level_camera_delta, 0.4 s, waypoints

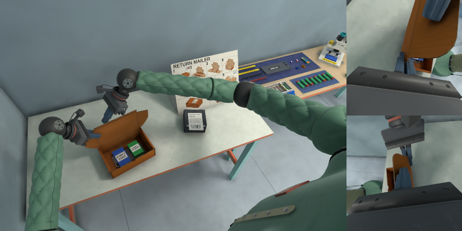R -262 746 557, -51 77 -39, -60 1 80, 0. L -312 832 537, 52 77 38, 59 -1 -81, 4. Base. Camera 1007, 3 78 62, 100 -4 0

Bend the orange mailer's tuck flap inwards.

R515545481499499499501 L497499501499499499496 B500500500
